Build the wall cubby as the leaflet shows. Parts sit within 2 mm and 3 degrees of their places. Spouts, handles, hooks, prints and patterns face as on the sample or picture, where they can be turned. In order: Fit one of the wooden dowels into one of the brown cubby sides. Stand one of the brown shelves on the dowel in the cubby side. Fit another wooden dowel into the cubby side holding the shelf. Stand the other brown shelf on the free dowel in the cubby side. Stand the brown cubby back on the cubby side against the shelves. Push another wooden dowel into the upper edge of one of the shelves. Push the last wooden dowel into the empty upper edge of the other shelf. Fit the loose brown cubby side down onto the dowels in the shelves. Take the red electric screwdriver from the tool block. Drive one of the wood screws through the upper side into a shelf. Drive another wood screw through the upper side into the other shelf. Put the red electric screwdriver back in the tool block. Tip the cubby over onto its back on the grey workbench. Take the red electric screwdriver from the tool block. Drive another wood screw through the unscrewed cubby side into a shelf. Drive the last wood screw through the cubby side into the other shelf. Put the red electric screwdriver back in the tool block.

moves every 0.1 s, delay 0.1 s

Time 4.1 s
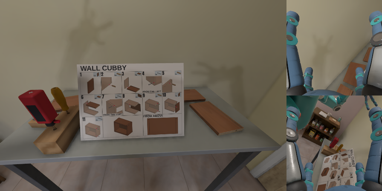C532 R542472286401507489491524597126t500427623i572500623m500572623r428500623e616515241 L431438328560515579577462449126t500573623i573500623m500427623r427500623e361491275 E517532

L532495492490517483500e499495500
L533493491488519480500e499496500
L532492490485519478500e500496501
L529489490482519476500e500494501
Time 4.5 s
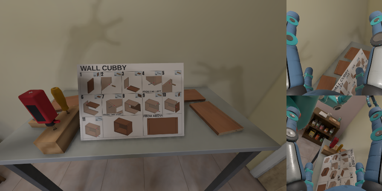C532 R542472286401507489491524597126t500427623i572500623m500572623r428500623e616515241 L444436324579509560550435443126t500573623i573500623m500427623r427500623e360488276 E517532

L526485491479518473500e499493500
L521482493476517471500e500493501
L516479497472517469500e500494502
L512476501468517467500e500492502
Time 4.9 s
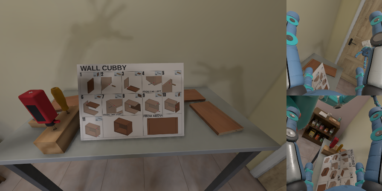C532 R542472286401507489491524597126t500427623i572500623m500572623r428500623e616515241 L455427321592485535495404473126t500573623i573500623m500427623r427500623e360484276 E517532

L507474507463517465500e501489503
L503473511458517464500e501489504
L500474515454517464500e502487505
L498478519451518465500e502486505
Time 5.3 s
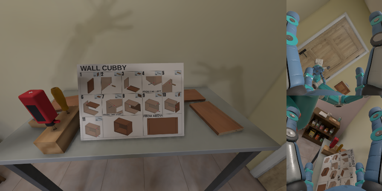C532 R542472286401507489491524597126t500427623i572500623m500572623r428500623e616515241 L456417326587461531452418532126t500573623i573500623m500427623r427500623e360479277 E517532

L496483524450518466500
L495488528449516466500
L494493530449515467500
L494500532449514467500
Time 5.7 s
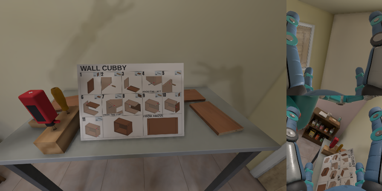C532 R542472286401507489491524597126t500427623i572500623m500572623r428500623e616515241 L454412340571450550446506584126t500573623i573500623m500427623r427500623e361472279 E517532

L493507533449513467500
L492514533450510467500e502484501
L491520532450507467500e502482500
L490526529452504467500e502482499
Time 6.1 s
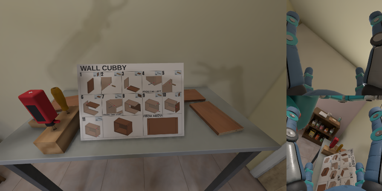C532 R542472286401507489491524597126t500427623i572500623m500572623r428500623e616515241 L450420356557466575479582553126t500573623i573500623m500427623r427500623e362466280 E517532

L488532526453500467500e501484498
R499499499 L486537522454497468500e501486497
L485539516456494470500e501487497
L485541511458491471500e500487496
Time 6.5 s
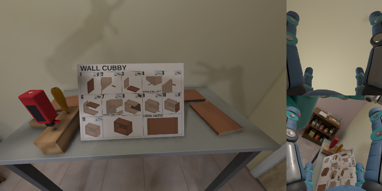C532 R542472286401507489491524597126t500427623i572500623m500572623r428500623e616515241 L444435364544496590517598496126t500573623i573500623m500427623r427500623e363459279 E517532

L485542505461489473500e501487496
L484541499463486475500e500488495
L484539494465485477500e500490495
L485537490468484478500e500491495
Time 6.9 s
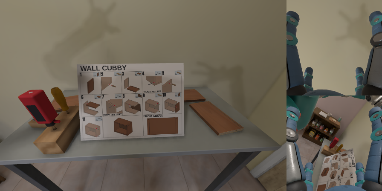C532 R542472286401507489491524597126t500427623i572500623m500572623r428500623e616515241 L436457364530537588560564453126t500573623i573500623m500427623r427500623e363454277 E517532

L485534487470483481500e500493496
L487530484472484483500e500493496
L488527482475485486500e499493494
L489523482478485488500e500495496
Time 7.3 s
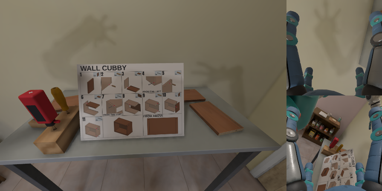C532 R542472286401507489491524597126t500427623i572500623m500572623r428500623e616515241 L430471357522564574584527452126t500573623i573500623m500427623r427500623e362451275 E517532

L491519482480486490500e500497498
L492515483483488492500e500496497
L494512485486489493500
L495509487489491494500
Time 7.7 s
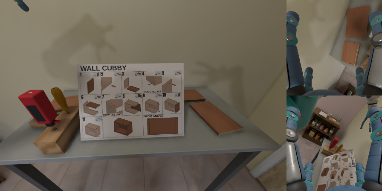C532 R542472286401507489491524597126t500427623i572500623m500572623r428500623e616515241 L427478351518577561593507463126t500573623i573500623m500427623r427500623e362449273 E517532

L496507490491493496500
L497504493494495498500
L499501495497498499500
hold
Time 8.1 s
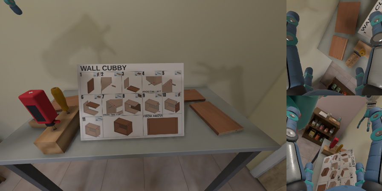C532 R542472286401507489491524597126t500427623i572500623m500572623r428500623e616515241 L426480347517582555595500470126t500573623i573500623m500427623r427500623e362449273 E517532

L500499499
L500499500500500500500
hold
E502500
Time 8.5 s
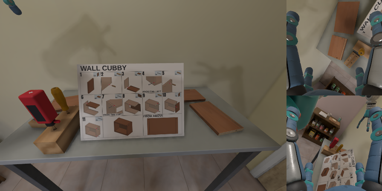C532 R542472286401507489491524597126t500427623i572500623m500572623r428500623e616515241 L426481348517582555595500470126t500573623i573500623m500427623r427500623e362449273 E517532

E518500
E548500
E582501
E609501
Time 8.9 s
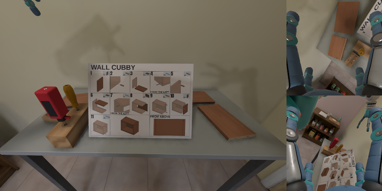C532 R551472278400507505507524597126t500427623i572500623m500572623r428500623e616515222 L446480358526582551589500455126t500573623i573500623m500427623r427500623e371449295 E527532

E620501
L499499499 E614501
E589501
E554500
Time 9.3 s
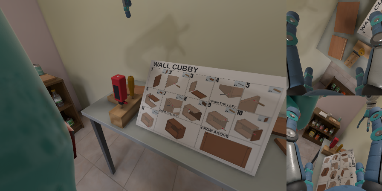C532 R567472249414507551551524582126t500427623i572500623m500572623r428500623e599515169 L512480368547582533558500418126t500573623i573500623m500427623r427500623e416449347 E554533

hold
hold
hold
hold
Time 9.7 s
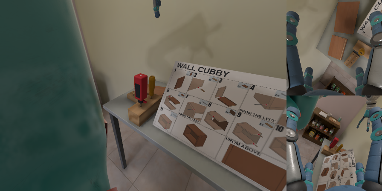C532 R568472243419507559558524578126t500427623i572500623m500572623r428500623e593515160 L524480366550582529550500414126t500573623i573500623m500427623r427500623e426449354 E560533

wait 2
L502505512500504502500t500495500i495500500m500505500r505500500
L504513525501509503500t500488500i488500500m500512500r512500500
L507521537502513504500t500488500i488500500m500512500r512500500
L508524544503515505500t500490500i489500500m500511500r511500500
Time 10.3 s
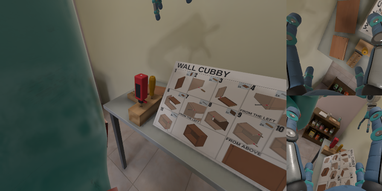C532 R568472243419507559558524578126t500427623i572500623m500572623r428500623e593515160 L526484374550583525542502409116t500565624i565500624m500435624r435500624e429452356 E560533

L508525546504516506500t500494500i489500500m500511500r511500500
L508525545504517505500t500495500i489500500m500511500r511500500
L507527543504518505500t500495500i489500500m500511500r511500500e522520510
L506527540504518506500t500494500i489500500m500511500r511500500
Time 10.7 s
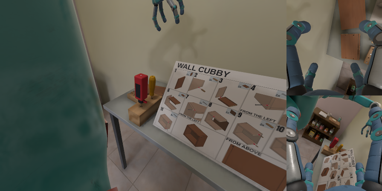C532 R568472243419507559558524577126t500427623i572500623m500572623r428500623e593515160 L530496393548586517518509402094t500556624i552500623m500448623r448500623e437461361 E560533

L504527535504518506500t500493500i489500500m500511500r511500500
L502527530504518506500t500492500i488500500m500512500r512500500
L499527525504518506500t500491500i488500500m500512500r512500500
L497527520504517506500t500491500i488500500m500512500r512500500
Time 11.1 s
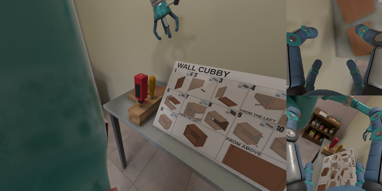C532 R568472243419507559558524577126t500427623i572500623m500572623r428500623e593515160 L531510409543590507487514402070t500546624i538500624m500462624r462500624e449470364 E560533

L496527516504517506500t500490500i487500500m500513500r513500500
L496526513504518506500t500488500i487500500m500513500r513500500
L494526509503518506500t500487500i487500500m500513500r513500500
L493527506503518506500t500487499i494500499m500507499r506500499
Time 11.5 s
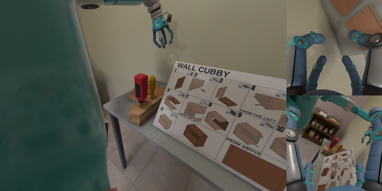C532 R568472243419507559558524577126t500427623i572500623m500572623r428500623e593515160 L530521414538593502463517408047t500535624i525500624m500475624r475500624e458476364 E560533

L492527503504518506500t500487499i495500499m500505499r505500499
L490527500504518506500t500496498i493500497m500507497r507500497
L489526497503518506500t500490495i480500491m500520491r520500491
L488526493503518506500t500496500i499500500m500501500r501500500
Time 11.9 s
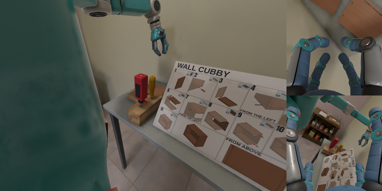C532 R568472243419507559558524578126t500427623i572500623m500572623r428500623e593515160 L526534415529596497439517423026t500522622i517500622m500483622r483500622e461481364 E560533

L487527489504517505500t500499502m500496502
L485527486504517505500t500501503
L483526482503518506500t500498499i497500499m500503499r503500499e483504499
L482526477503518506500t500488494i483500491m500517491r517500491e481502500
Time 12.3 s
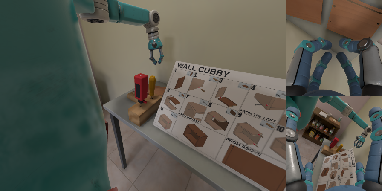C532 R568472243419507559558524578126t500427623i572500623m500572623r428500623e593515160 L520546410520598496419514443023t500520623i516500622m500484622r484500622e456484363 E560533

L480527471503518506500t500499500i502500501m500498501r498500501e476501499
L478527467503517506500
L476526463503517505500
L476525461503517505500
